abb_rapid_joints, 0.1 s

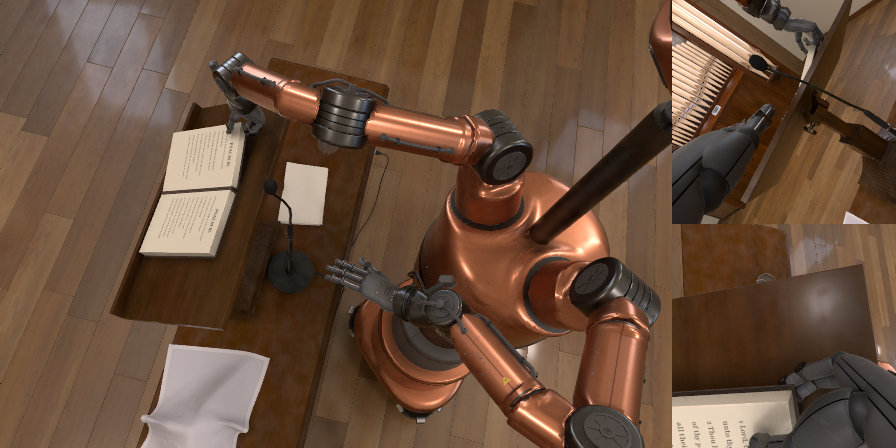R joints 13 58 -68 77 45 62 114, 391 -581 1296, 54 -7 -84, -83 15 -54, 29, tips 12 18 105, 20 60 105, 5 60 105, -8 34 56. L joints 23 52 54 137 -144 31 78, 365 -86 1370, 19 -18 -96, -41 88 -25, 26, tips 47 -87 62, 23 -122 80, 3 -129 86, -15 -121 81. Torso joints 539. Camera 637 95 2467, -25 -28 -93, -85 53 7
T_ROB_R: MoveAbsJ [12.5,58.0,-67.5,77.1,44.8,61.6,113.6], vmax, fine, tool0;
T_ROB_R: g_MoveTo 28.5;
T_ROB_R: Set_thumb [12.3,18.5,104.8];
T_ROB_R: Set_index [19.7,59.6,105.2];
T_ROB_R: Set_middle [5.3,59.5,105.0];
T_ROB_R: Set_ring [-8.3,33.6,55.6];
T_ROB_L: MoveAbsJ [23.2,52.2,53.8,136.7,-144.3,30.7,78.4], vmax, fine, tool0;
T_ROB_L: g_MoveTo 25.5;
T_ROB_L: Set_thumb [46.9,-87.3,62.4];
T_ROB_L: Set_index [22.5,-121.9,80.0];
T_ROB_L: Set_middle [3.2,-128.9,85.7];
T_ROB_L: Set_ring [-14.8,-121.4,81.4];
Set_torso [539.1];

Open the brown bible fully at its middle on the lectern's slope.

T_ROB_R: MoveAbsJ [12.0,56.9,-68.0,78.6,44.4,61.2,112.7], vmax, fine, tool0;
T_ROB_R: g_MoveTo 32.3;
T_ROB_R: Set_thumb [12.3,15.0,104.8];
T_ROB_R: Set_index [19.2,61.1,105.2];
T_ROB_R: Set_middle [5.3,64.0,105.5];
T_ROB_R: Set_ring [-8.4,33.5,55.1];
T_ROB_L: MoveAbsJ [23.3,52.2,53.8,136.8,-144.4,30.8,78.4], vmax, fine, tool0;
T_ROB_L: g_MoveTo 25.6;
T_ROB_L: Set_thumb [46.4,-87.0,62.7];
T_ROB_L: Set_index [22.5,-122.1,80.0];
T_ROB_L: Set_ring [-14.8,-121.7,81.3];
